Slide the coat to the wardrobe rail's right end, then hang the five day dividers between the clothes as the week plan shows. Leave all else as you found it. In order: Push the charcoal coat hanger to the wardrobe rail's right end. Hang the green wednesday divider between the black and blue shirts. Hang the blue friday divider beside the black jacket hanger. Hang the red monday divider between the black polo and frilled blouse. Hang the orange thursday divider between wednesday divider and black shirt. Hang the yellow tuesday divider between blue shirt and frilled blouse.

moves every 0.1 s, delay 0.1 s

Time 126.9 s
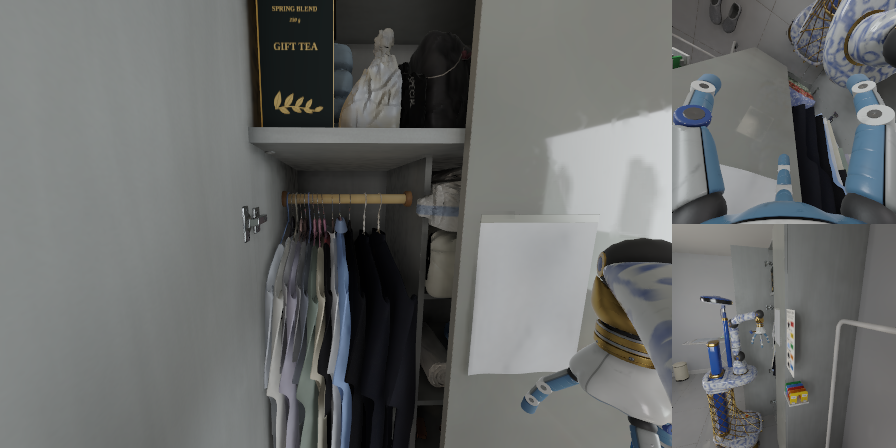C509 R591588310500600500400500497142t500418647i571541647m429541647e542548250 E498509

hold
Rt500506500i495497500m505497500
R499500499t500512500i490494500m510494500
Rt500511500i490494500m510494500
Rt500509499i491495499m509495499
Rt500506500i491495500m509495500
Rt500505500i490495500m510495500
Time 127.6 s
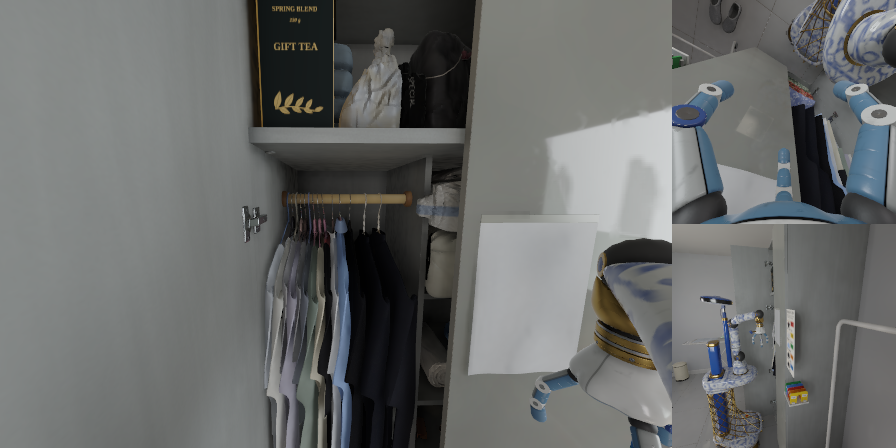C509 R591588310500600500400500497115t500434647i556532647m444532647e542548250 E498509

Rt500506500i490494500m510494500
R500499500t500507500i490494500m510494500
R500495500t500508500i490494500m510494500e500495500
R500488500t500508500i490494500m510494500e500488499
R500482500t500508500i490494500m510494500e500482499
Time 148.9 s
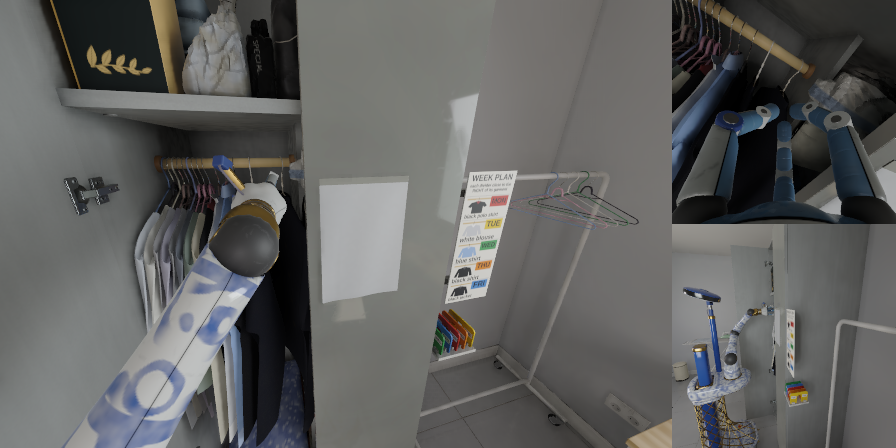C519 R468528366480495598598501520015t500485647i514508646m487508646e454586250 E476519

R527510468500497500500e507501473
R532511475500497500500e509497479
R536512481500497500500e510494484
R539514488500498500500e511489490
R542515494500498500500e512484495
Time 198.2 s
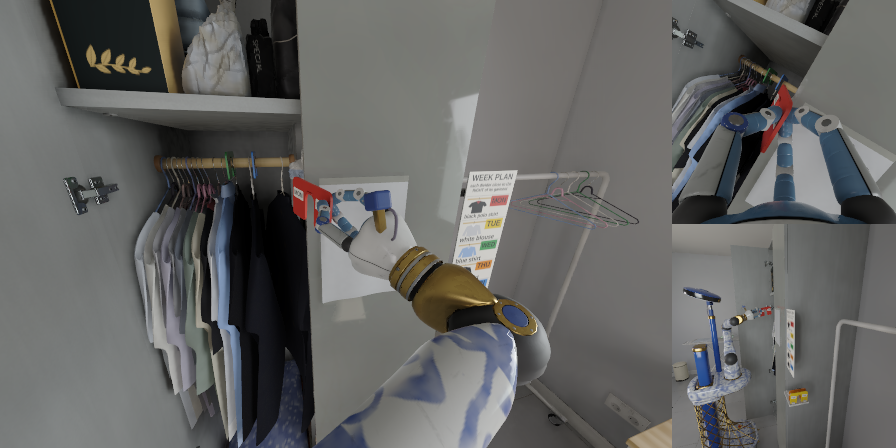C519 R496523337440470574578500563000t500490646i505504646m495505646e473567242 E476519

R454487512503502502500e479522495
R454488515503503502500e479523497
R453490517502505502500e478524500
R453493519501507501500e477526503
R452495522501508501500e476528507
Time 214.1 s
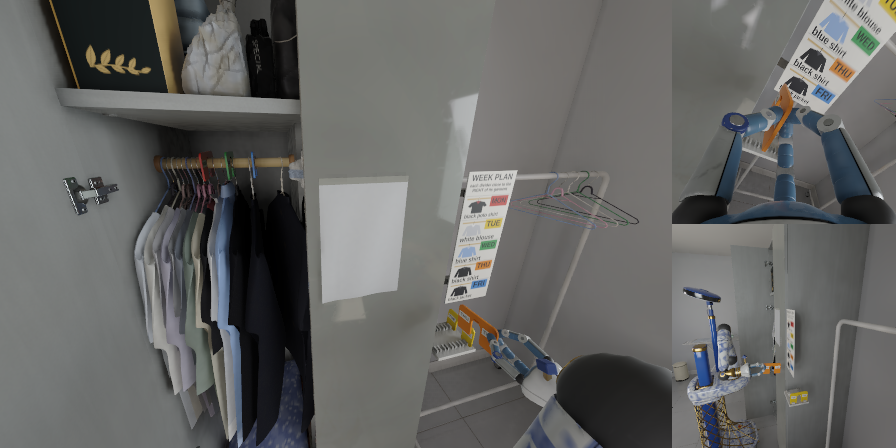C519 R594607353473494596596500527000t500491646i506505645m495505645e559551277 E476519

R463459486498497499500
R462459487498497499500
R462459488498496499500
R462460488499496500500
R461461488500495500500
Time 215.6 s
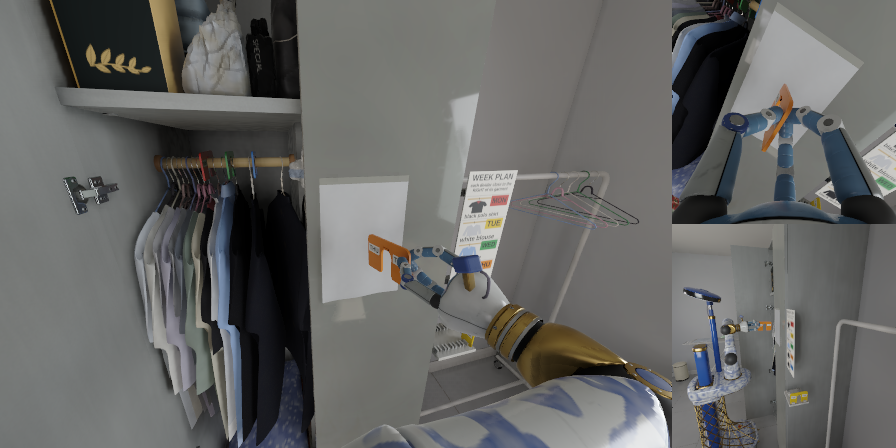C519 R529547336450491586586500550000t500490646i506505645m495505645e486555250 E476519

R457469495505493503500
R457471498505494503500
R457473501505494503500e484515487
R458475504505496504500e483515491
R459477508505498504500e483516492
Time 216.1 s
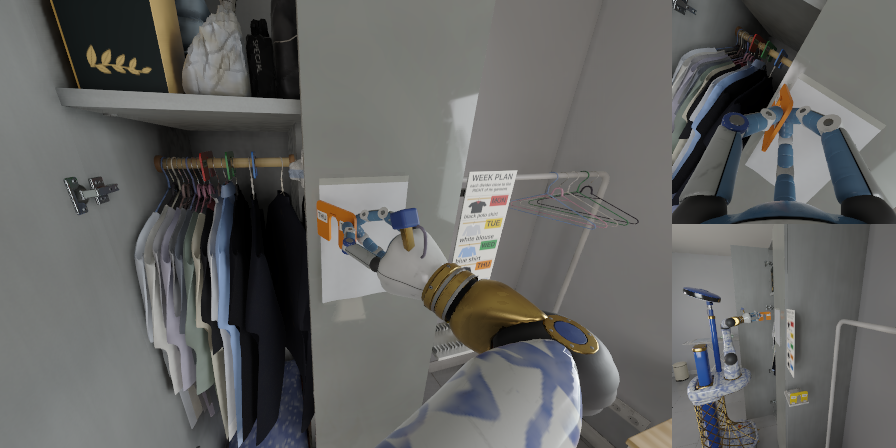C519 R506531335442482579581500559000t500490646i506505645m495505645e477563242 E476519

R458479511505499503500e483516493
R459482513504501503500e483517496
R460484517504502503500e482517499
R460486520503504502500e482517503
R461487524503506502500e480518506
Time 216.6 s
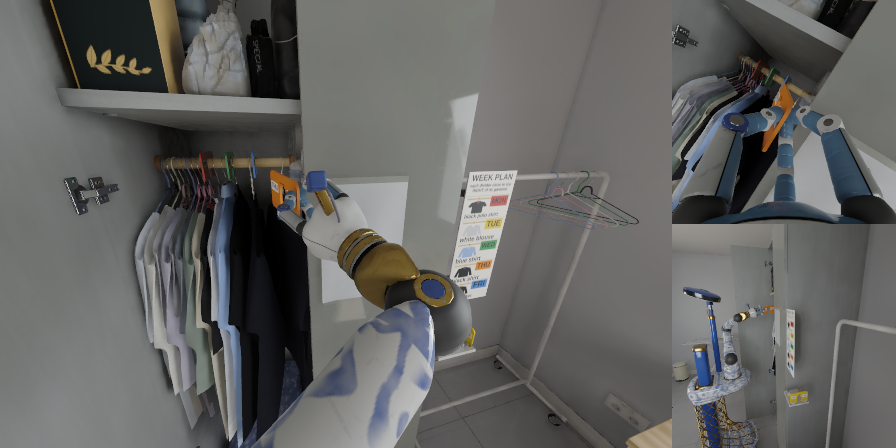C519 R483521343445474579582500557000t500490646i506505645m495505645e468572240 E476519

R461489527504507502500e479519510
R461492531503508502500e478520513
R461495534503510502500e477522517
R462497537503511502500e477523521
R463498539502512502500e479522524
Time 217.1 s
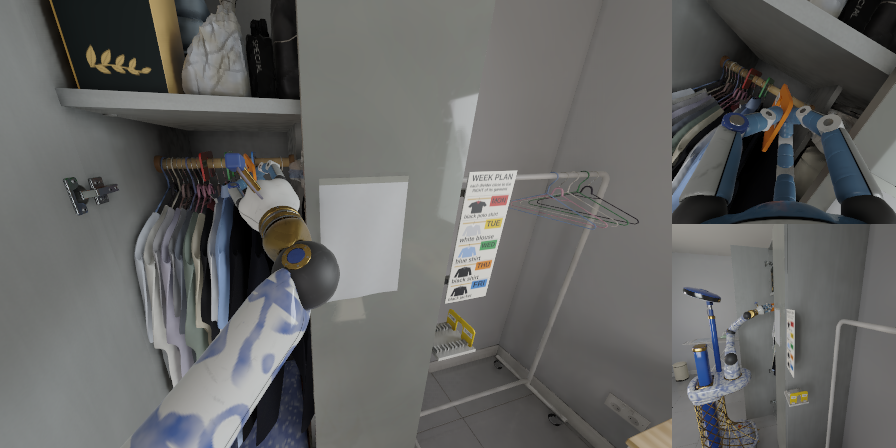C519 R462517361459469585590500543000t500490646i506505645m495505645e456583248 E476519

R466499538502512501500e483520524
R471500534502511501500e487516523
R479500525502509501500
R488499516502506500500
R495500508501503500500
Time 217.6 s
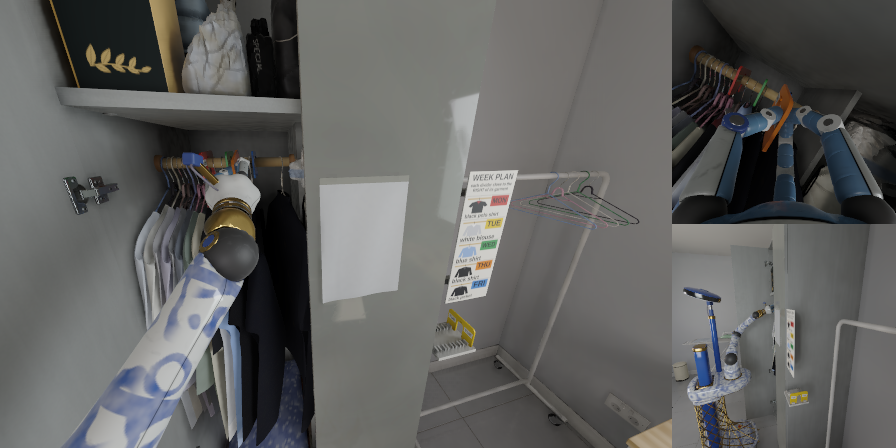C519 R449516376474466590596500528000t500490646i506505645m495505645e451589258 E476519

R499500504
hold
hold
hold
R498495503503500501500
R495491507506499502500
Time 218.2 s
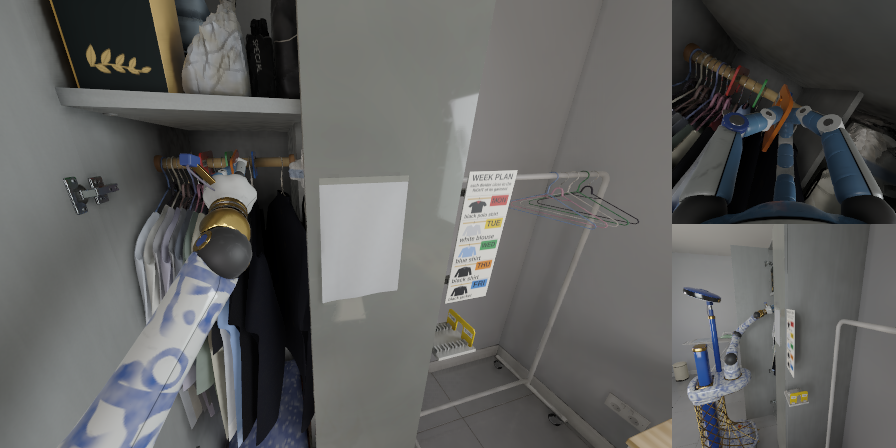C519 R448516377475465590596500527000t500490646i506505645m495505645e450590260 E476519

R491487516507499502500
R489484523507499502500
R490483529
R491484533e508488534
R492486533e509489533
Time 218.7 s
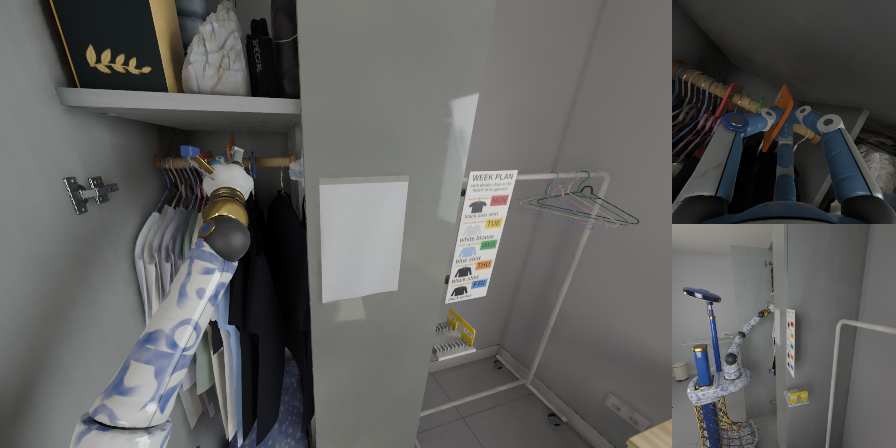C519 R444507389475456586596500528000t500490646i506505645m495505645e451588275 E476519

R492489532e511490531
R492491532e513490529
R492492530500500500500e514489528
R494496524499500500500
R496502517497500499500
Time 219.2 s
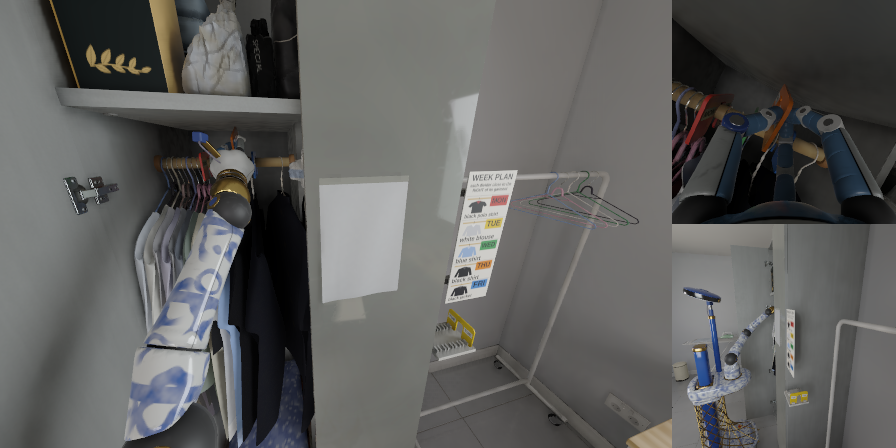C519 R439502406476456586596501528000t500490646i506505645m495505645e457582289 E476519

R498507511495500498500
R499511508492500498500
R499512507488500497500
R499512506486500496500
R501511505486500496500
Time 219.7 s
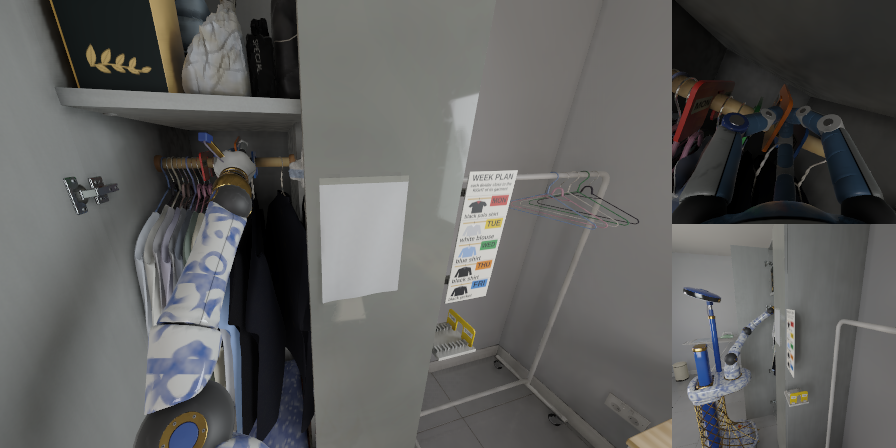C519 R437508412474470592596501528000t500490646i506505645m495505645e463575289 E476519

R500510504487500496500
R501505502492500498500
R501502500
R500500500499500500500
hold
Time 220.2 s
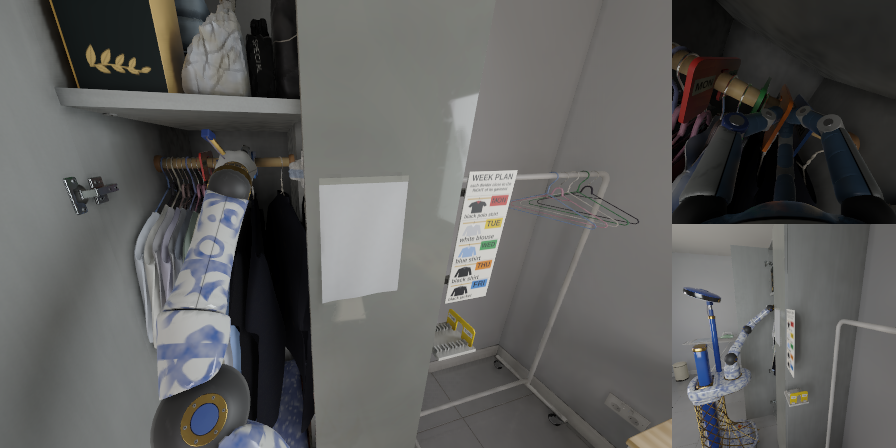C519 R437511413473484595596501528000t500490646i506505645m495505645e465573291 E476519

hold
Rt500517490i482488486m519487485
Rt500506497i493496496m507495496
Rt500499500i501500500m499500500
Rt500499500i501500500m499501500
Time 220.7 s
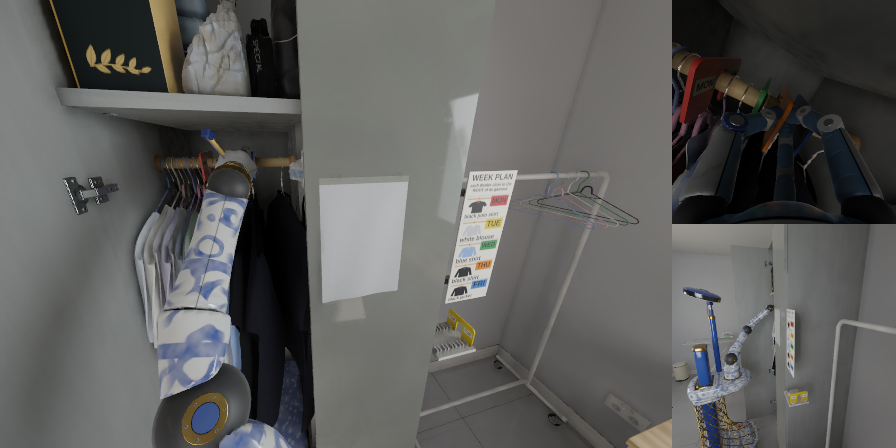C519 R437511413473485595596501528002t500489646i506506645m495506646e465573291 E476519

Rt500499499i501501499m499501499
Rt500499499i501501499m498501499
Rt500498500i502501500m498501500
Rt500498500
R500500498t500499500m498501500
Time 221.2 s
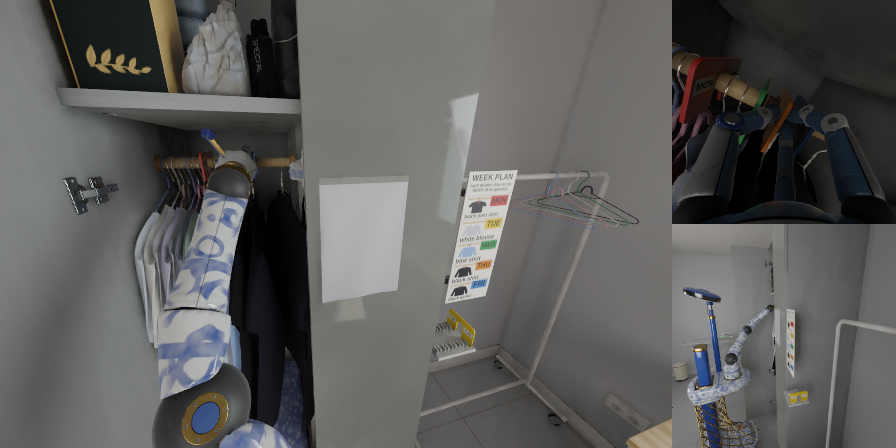C519 R437511413473485595596501528009t500486646i509507645m492508645e465573292 E476519

R503500491i502500501m497500501
R506499482i503500501m496500501
R510498470t500499500i503500501
R514500460501501500500
R520502454502501501500m498500500
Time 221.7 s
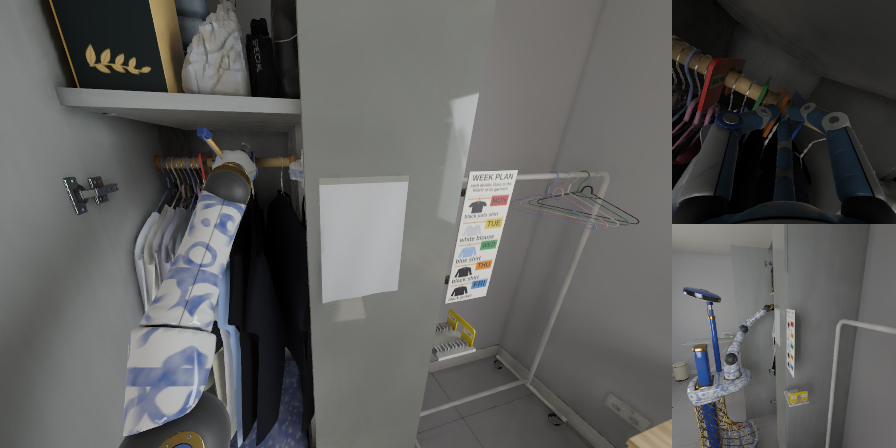C519 R441512401473484595596501528013t500485646i512507646m488508646e463571276 E476519

R524505452504502502500i501500500e496503444
R529507454505503502500e494510448
R529509455505504501500e494515452
R530509455506504501500e494519457
R531509456506504501500e493523462
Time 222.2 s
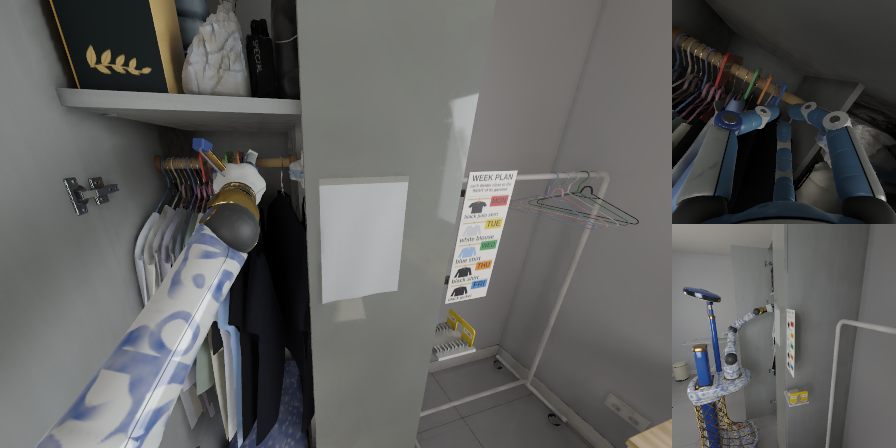C519 R455516375477474594597500524014t500485646i513507646m487508646e461576248 E476519

R532510459505504501500e494524468
R533511463505503501500e496522473
R536512469504502501500e498518479
R538512475503502501500e499512484
R540513481e501506489
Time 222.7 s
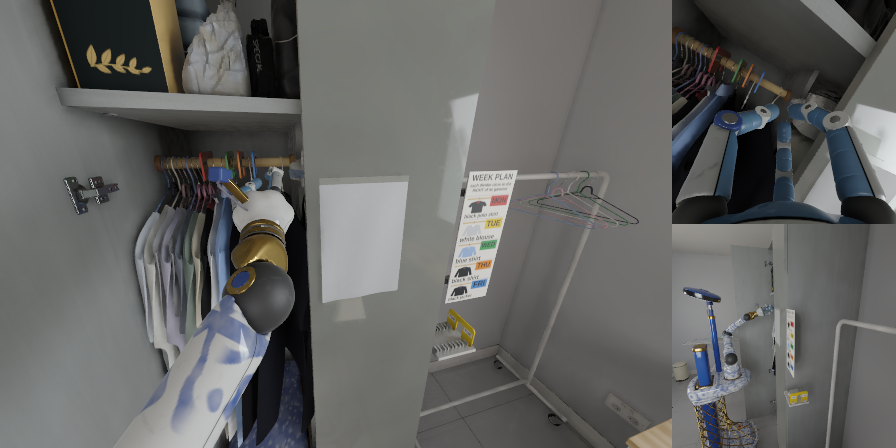C519 R474522356481466592598500520015t500485646i513507646m487508646e459587234 E476519

R542514487e503499494
R545514493499501499500e506492499
R547515498498500499500e509484504
R549516505497499500500e514475509
R551517510496499499500e518468514
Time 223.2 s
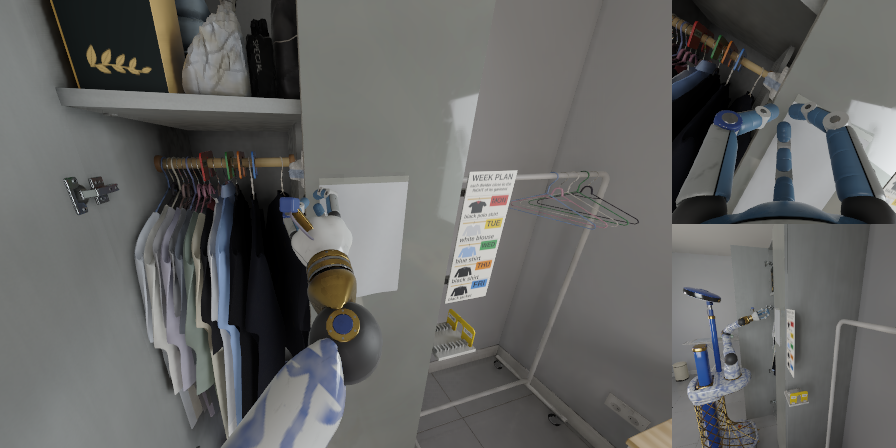C519 R499530352481468593598500520015t500485646i513507646m487508646e464580235 E476519

R553518512495499499500e523464518
R553519513495499499500e527462520
R551520513495499499500e530463522
R550522512495499499500e533466523
R549524511496499499500e536469524
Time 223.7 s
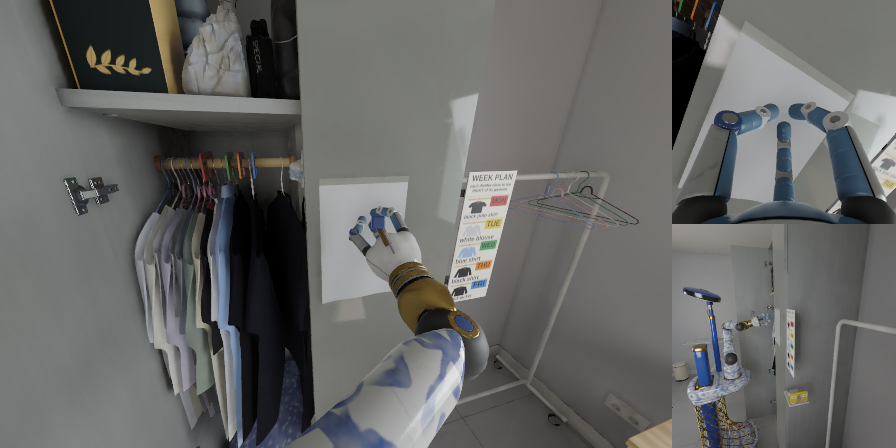C519 R526542358478477595597500523015t500485646i513507646m487508646e479561246 E476519

R548525511496499499500e538472524
R547527511497500499500e540475524
R545530509497500499500e541478523
R543532508497500499500e543481523
R542533508497500500500e545485522
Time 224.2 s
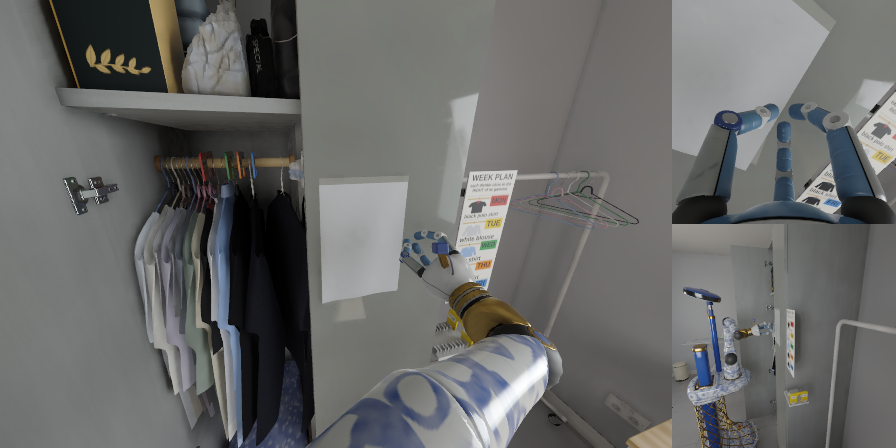C519 R550557363475482595597499525015t500485646i513507646m487508646e501547259 E476519

R541536508498501500500e546488521
R540538507498501499500
R538540506498501499500
R537541505499502500500
R536542504499502500500
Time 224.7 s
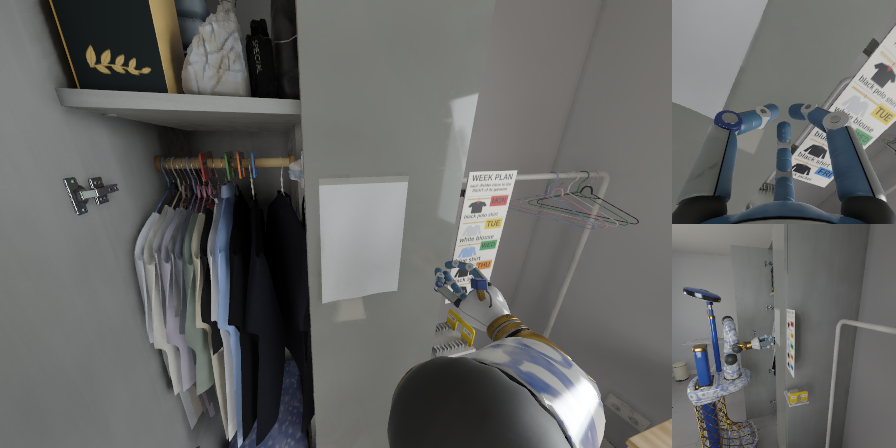C519 R571578366476484596597500524015t500485646i513507646m487508646e528543271 E476519

R535544504
R535545504499502500500
R535545504
R533544503499502500500
R534544503e548523512
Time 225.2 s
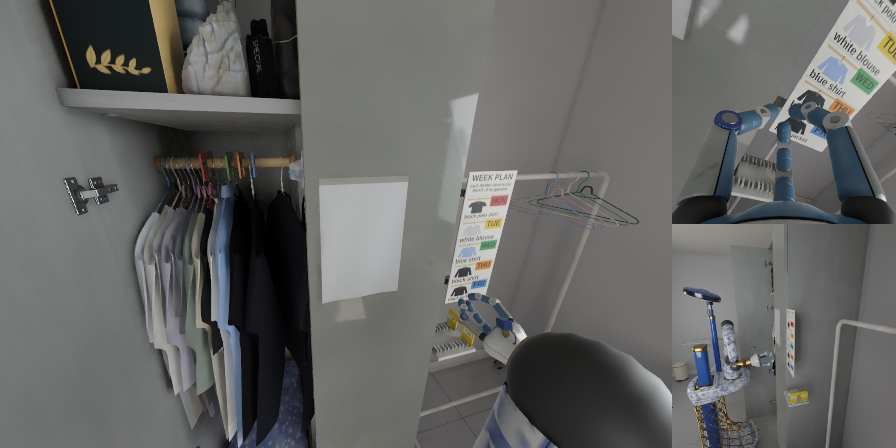C519 R590602368478485596598500522015t500485646i513507646m487508646e557551281 E476519

R534544503499502500500e547526510
R534544503499502500500
R534544504499502500500
R533544504
R531543505499502500500
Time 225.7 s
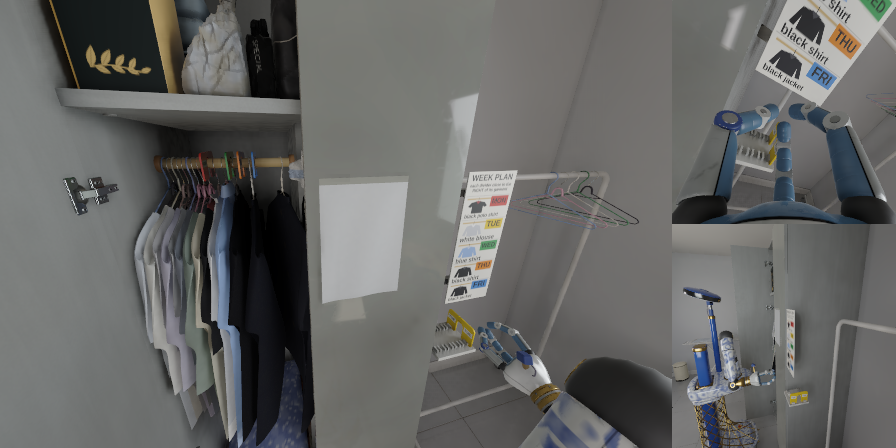C519 R609626370480485597598500520015t500485646i513507646m487508646e581568288 E476519

R528542508
R522538514499502500500
R515533520
R508527525
R503522526
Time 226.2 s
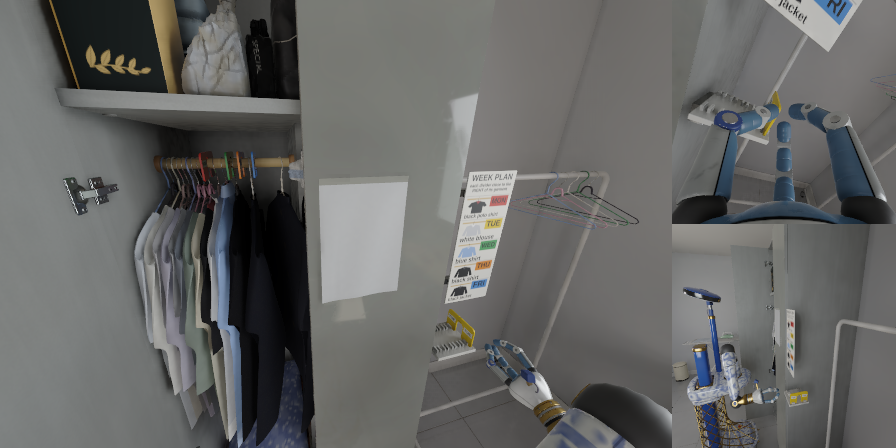C519 R620645379482485597598500518015t500485646i513507646m487508646e594587295 E476519

R499515523
R498508516
R498503509
R500501504
R500500501
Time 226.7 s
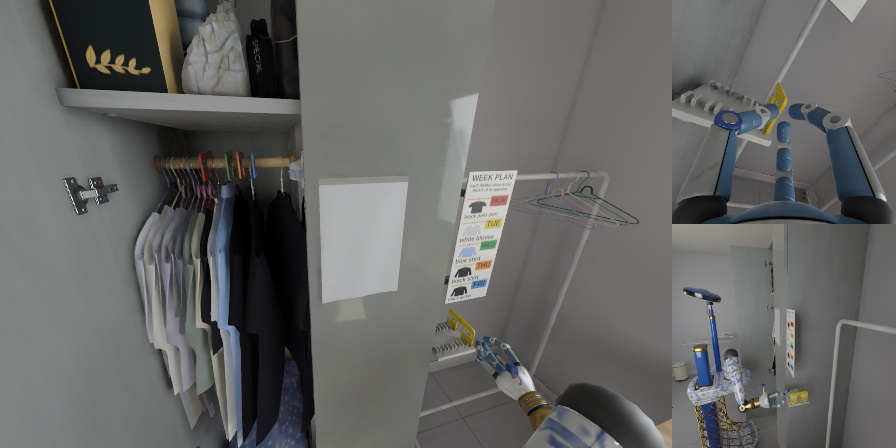C519 R620650387483486597598500518015t500485646i513507646m487508646e595592299 E476519

hold
hold
hold
R501503505t500497500i503502500m498501500
R501505511
R500506514
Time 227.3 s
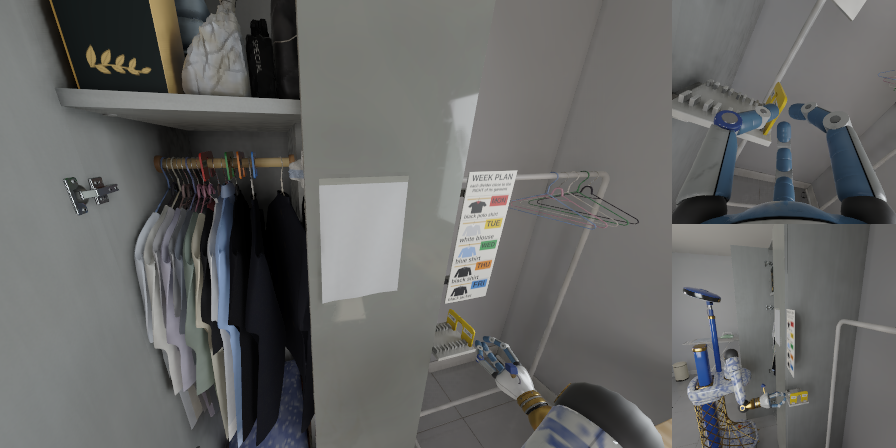C519 R620651388483486597598500517017t500483646i514508646m486508646e595593301 E476519

R499505515
R498503515
R497501514
R496500511
R496500508
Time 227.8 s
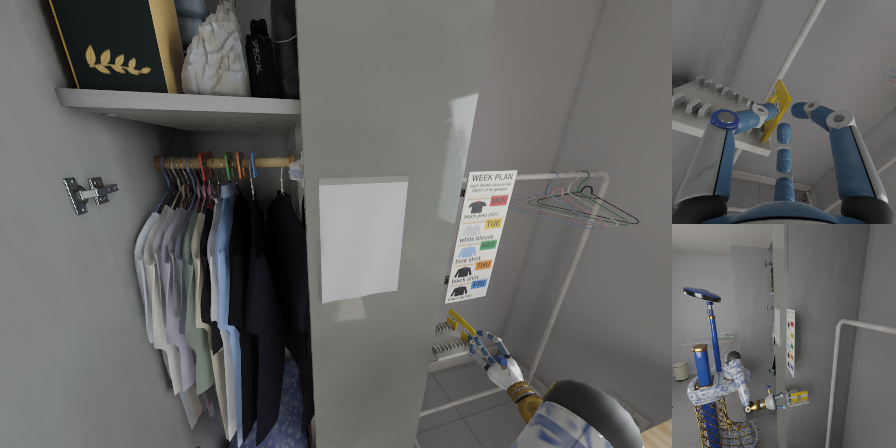C519 R619653396483486597598500518020t500482646i516509646m485509646e594596304 E476519

R498500504
R499500502
hold
hold
hold
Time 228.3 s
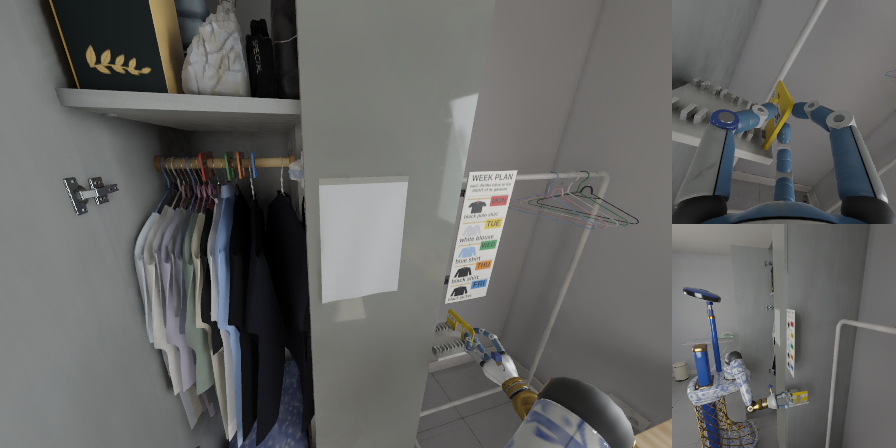C519 R618653398483486598598500517020t500482646i516509646m485509646e594596305 E476519

R500499500t500504500i496498500m503498500
R500498501
Rt500504500i496498500m504498500
R500500500500498500500t500504500i496498500m504498500
R500500500500497500500t500504500i496498500m504498500
R501500500500497500500t500504500i496497500m504498500
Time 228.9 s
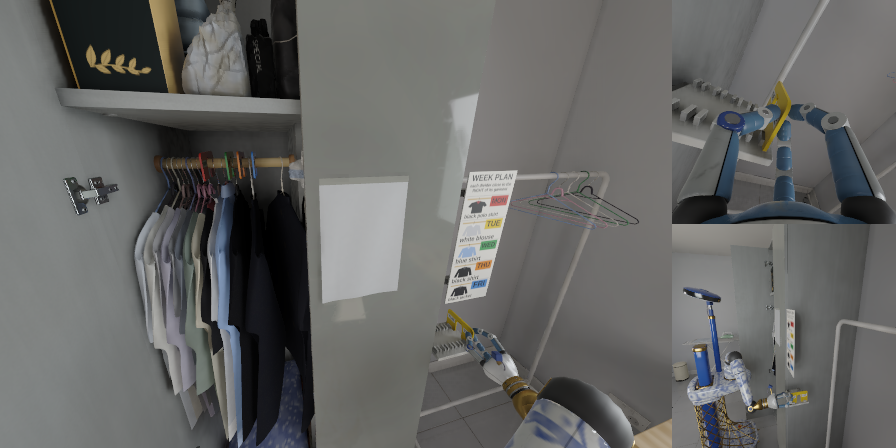C519 R619653398481486597598500520009t500487647i510507647m489507647e594597305 E476519

R501500500500497500500t500499500i496497500m504497500
Ri501500500m505496500
R500500501500499500500m505496499
Rt500506498i494496497m506496497
Rt500515493i482490489m515490488
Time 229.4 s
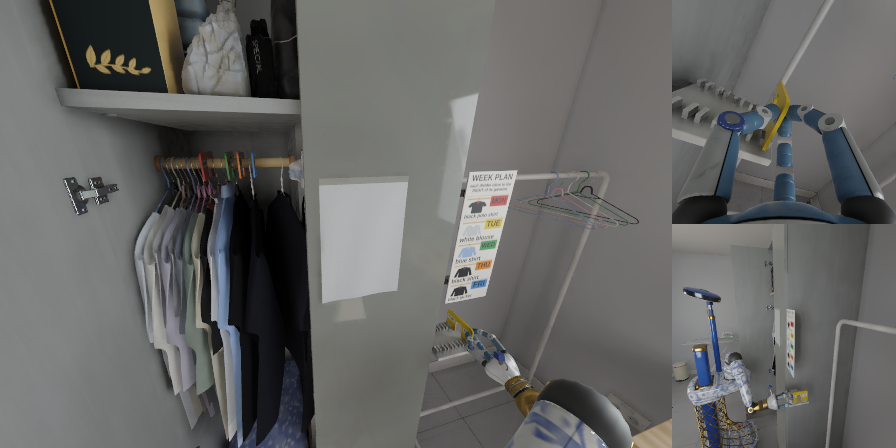C519 R619653398477486596597500523005t500486647i509505646m494505647e595598305 E476519

R500498499t500522487i474485480m524485479
R500491499t500523486i473484478m526484477
R501484497
R503482490
R505484483i475485479
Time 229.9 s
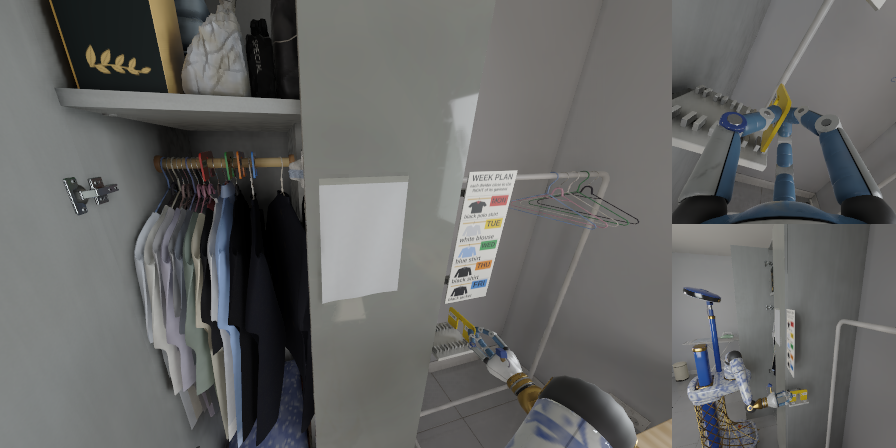C519 R619647396478486596597500523000t500489646i505504645m495504646e594593303 E476519

R505488481
R504492484
R503496491
hold
hold
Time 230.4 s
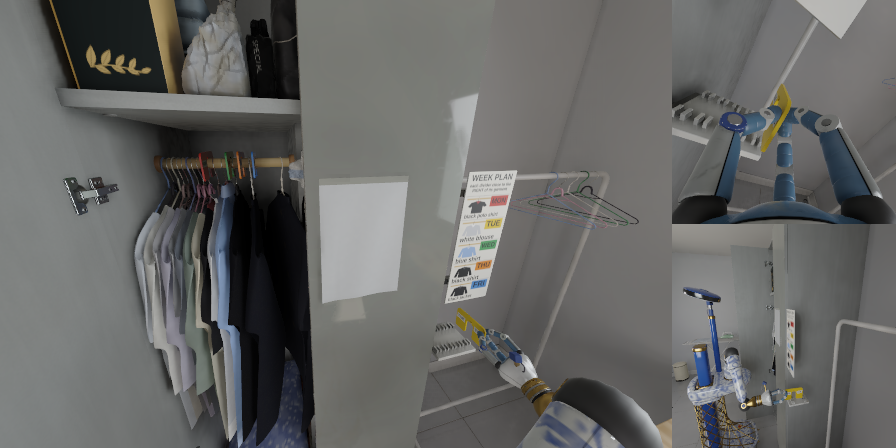C519 R621644390478486596597500523000t500489646i505504645m495504646e593590300 E476519

hold
hold
hold
R499500500
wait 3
R501496492
R503493483
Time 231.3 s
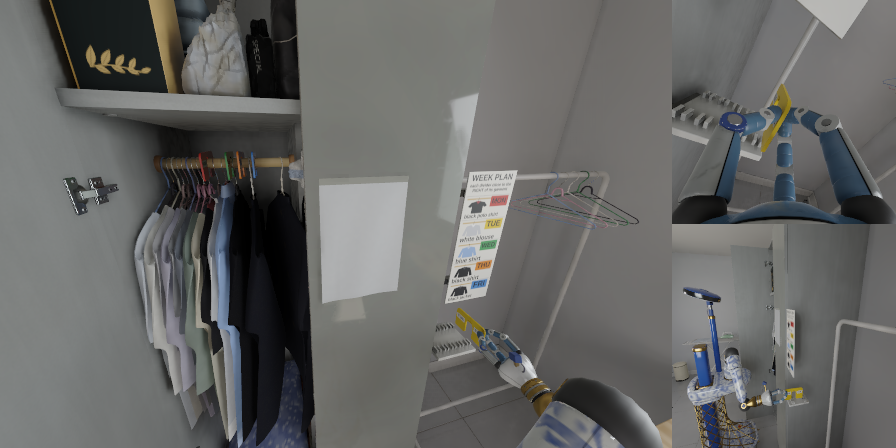C519 R621644389477486596597500523000t500489646i505504645m495504646e593589299 E476519

R506488472
R506483464
R502478460499499500500
R497474461
R489471466
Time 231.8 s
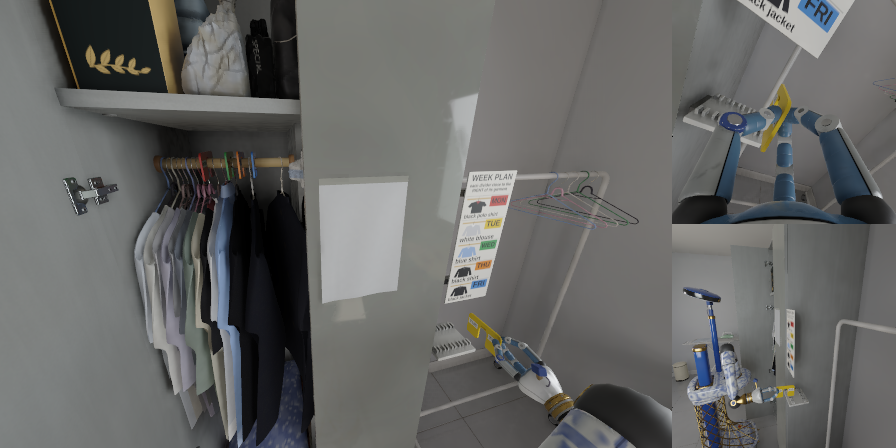C519 R623635372478487597597500523000t500489646i505504645m495504646e590578289 E476519

R482469472499499499500
R475466477499498499500
R469463481499498500500
R464461485499498500500
R462460487498498499500
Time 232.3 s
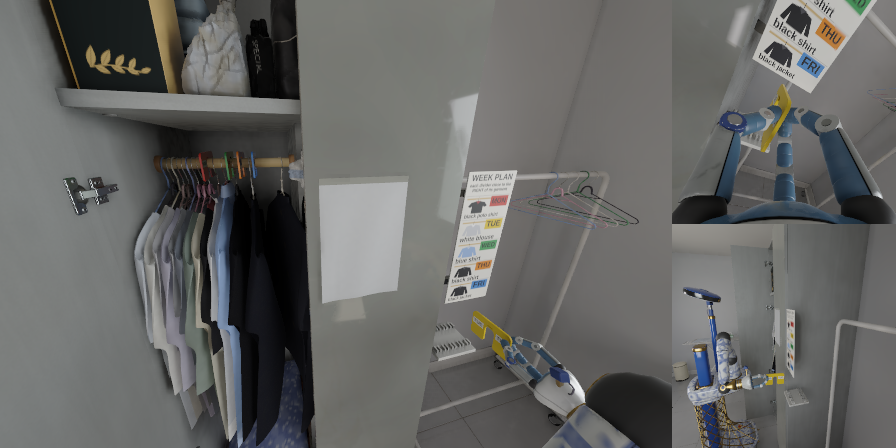C519 R610617358477490597597500523000t500489646i505504645m495504646e573560281 E476519

R461460487498497499500
R461460486
R462460486499498500500
R461460487498498500500
R461460487498497499500
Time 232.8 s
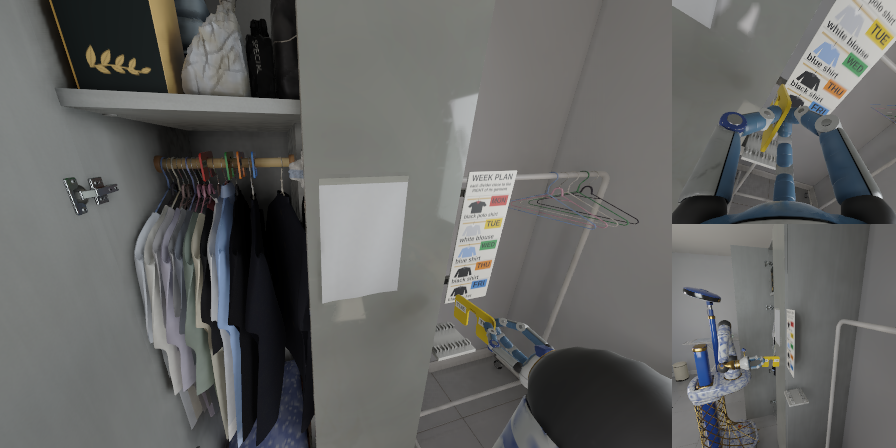C519 R589597351474494596597500526000t500489646i505504645m495504646e544546273 E476519

R461461487499497499500
R460461487499496500500
R459461488500496500500
R459462489500495500500e449504490
R460463490500494500500
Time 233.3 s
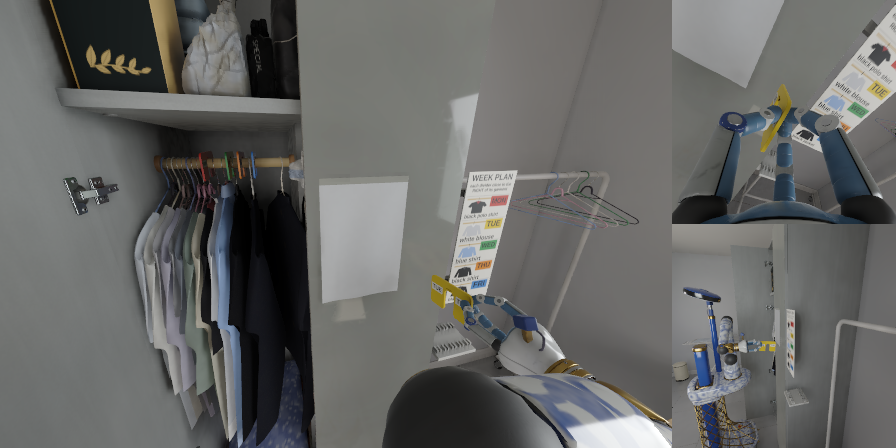C519 R568576344470497595595500530000t500489646i505504645m495504646e513544265 E476519

R460464490501494500500
R459464490502494501500
R458465491503493501500
R458466493503492501500e470513490
R458466494503491501500
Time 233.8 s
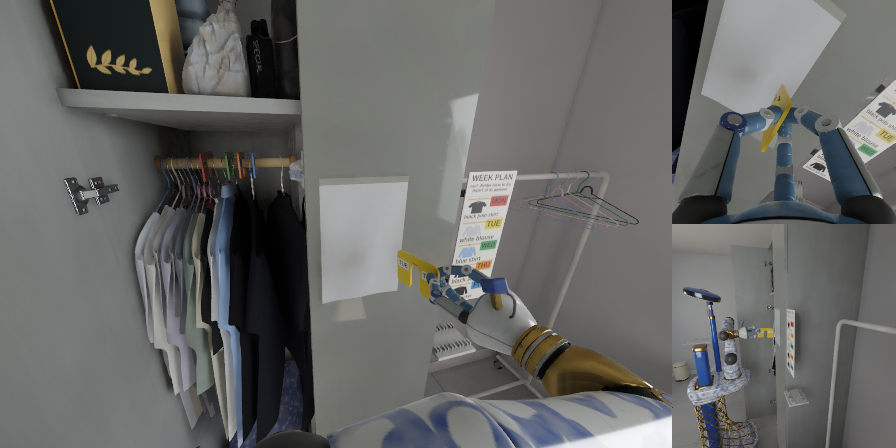C519 R545557339460495591592500540000t500489646i505504645m495504646e491551258 E476519

R458467494503491501500e482512479
R458467494504490502500e486511476
R458467494504490502500e488511481
R457468497504490502500e488510486
R456470498505490503500e489510487
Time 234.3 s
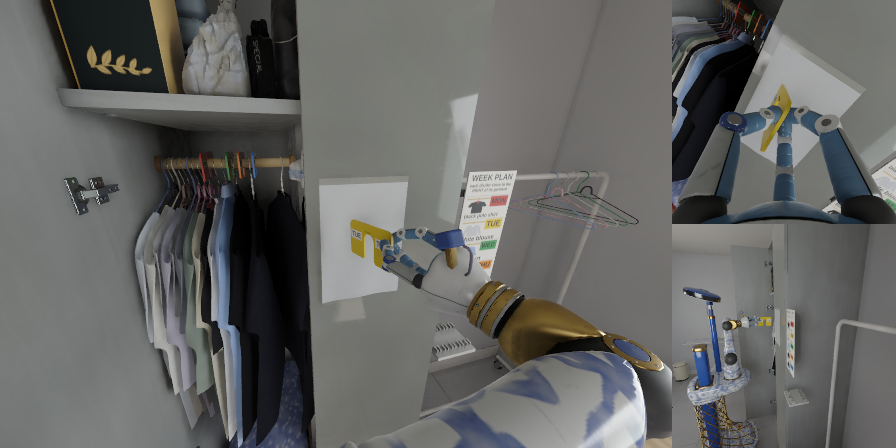C519 R522538336446489583584500555000t500489646i505504645m495504646e483557249 E476519

R456472500505491503500e489510488
R456474503504493503500e489511489
R456477506504495503500e487513490
R456479508504497503500e485514492
R456481511504499503500e483515494
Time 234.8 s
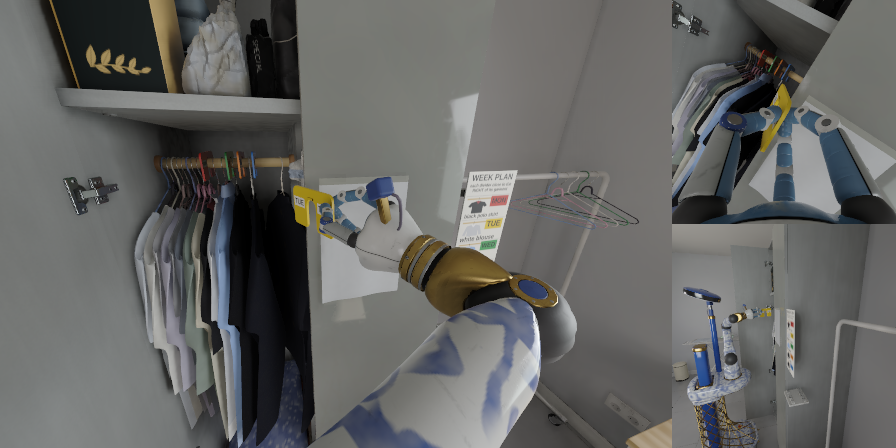C519 R497524337436481574576500565000t500489646i505504645m495504646e476564243 E476519

R456484513503501503500e482516496
R456486516503503503500e480519498
R456489519503505503500e478521500
R455492522503507503500e476523503
R455494524503509503500e474525507
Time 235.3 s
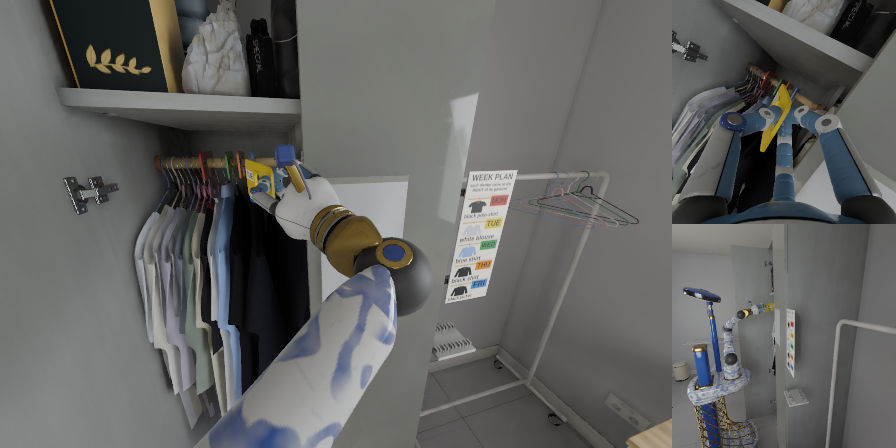C519 R473516346440474576579500562000t500489646i505504645m495504646e465574243 E476519

R455497527503511502500e473528511
R455499529503513502500e474530514
R455502531503514502500e475531517
R455503532503515502500e478529520
R459503532502514501500e482524521
